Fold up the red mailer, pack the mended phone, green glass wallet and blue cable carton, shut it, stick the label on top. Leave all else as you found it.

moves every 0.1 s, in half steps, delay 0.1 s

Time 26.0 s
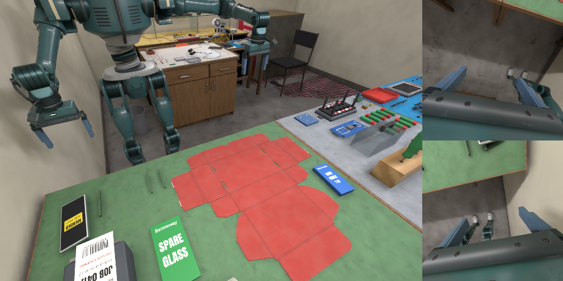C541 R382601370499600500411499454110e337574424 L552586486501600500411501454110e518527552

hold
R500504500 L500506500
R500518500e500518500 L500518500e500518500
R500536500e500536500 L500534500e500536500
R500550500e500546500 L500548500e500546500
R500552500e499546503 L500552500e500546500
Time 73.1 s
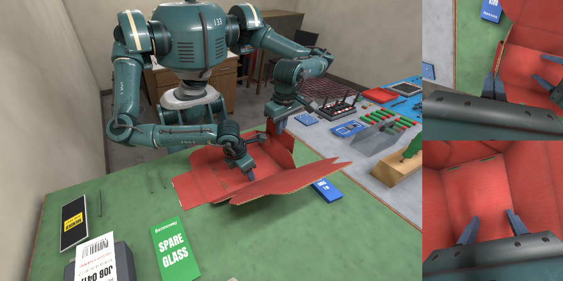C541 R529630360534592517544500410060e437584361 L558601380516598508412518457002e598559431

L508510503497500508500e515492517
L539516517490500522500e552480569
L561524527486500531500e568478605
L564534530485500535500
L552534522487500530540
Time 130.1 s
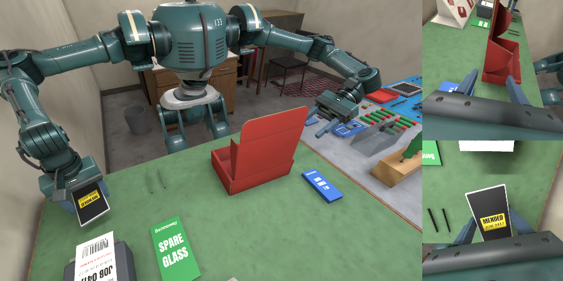C541 R417614321499600500423499436072e370544377 L575590369426559467459500591062e611555462

R604490562500460500500
R604490562498460501500
R604490564498460501500e538510458
R604490564500460500500e549514453
R604488562499460498500e559518451
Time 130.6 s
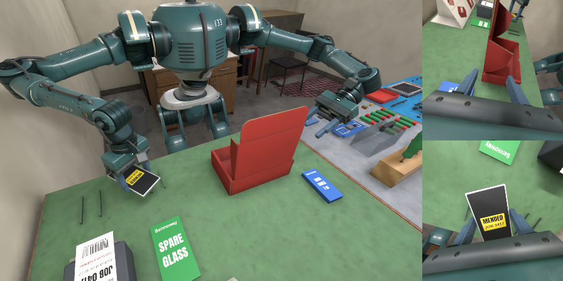C541 R447611339499600497454497411072e377547369 L575590369426559467459500591062e611555462

R604490562499460498500e567520449
R604490562498460501500
R604488562498462501500
R604490562497462499500
R604490564497460499500
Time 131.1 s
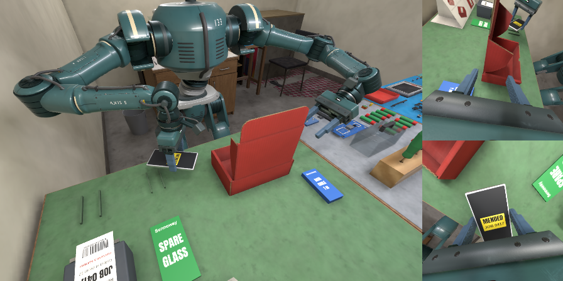C541 R474608355500600496488496401072e397553356 L575590369426559467459500591062e611555462

R604490564498460501500
R604490562498460501500e622504473
R604490558500462500500e622502483
R603492552500464500500e617498492
R598496536500472500500
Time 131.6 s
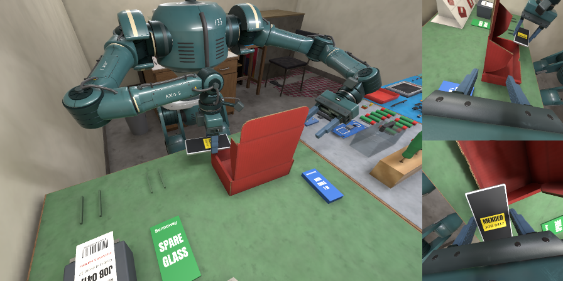C541 R501606372501600495524495403072e428556348 L575590369426559467459500591062e611555462

R595498520502478499500
R592502499504486500500
R586508482504494500500
R582510473505498502500
R573510471505500502500
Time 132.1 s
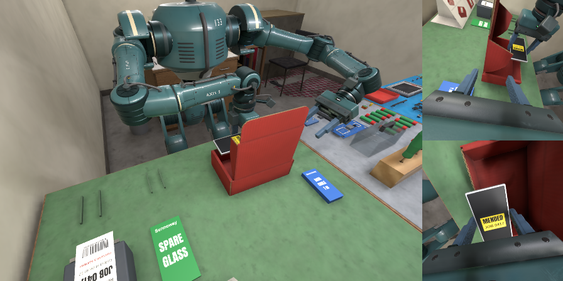C541 R526607373500600498538498408072e453556351 L575590369426559467459500591062e611555462

R549506477504500500500
R523502487
hold
R501498497
hold
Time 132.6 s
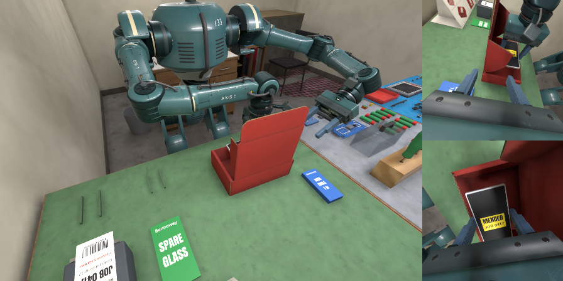C541 R534609370500600500539500408072e461556354 L575590369426559467459500591062e611555462

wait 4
R498498501
hold
hold
hold
R503524492
R505552487
